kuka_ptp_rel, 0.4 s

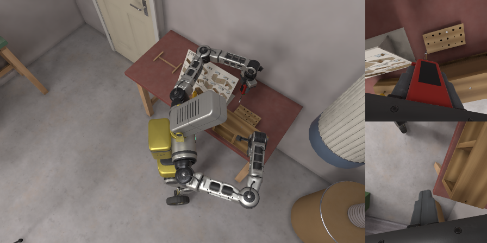R joints 100 29 -91 103 100 -92 87, 415 -77 281, 0 0 -100, 22 98 0, 0. L joints 111 59 -102 93 100 -95 51, 463 329 307, 0 0 -100, 30 -95 0, 42. Torso joints 475. Base. Camera 34 -481 1580, 2 43 -90, 100 -7 -2

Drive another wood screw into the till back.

L: PTP_REL {A1 9.61, A2 0.78, A3 5.49, A4 7.97, A5 8.43, A6 -10.98, A7 9.84}
L: GRIP(31.9)
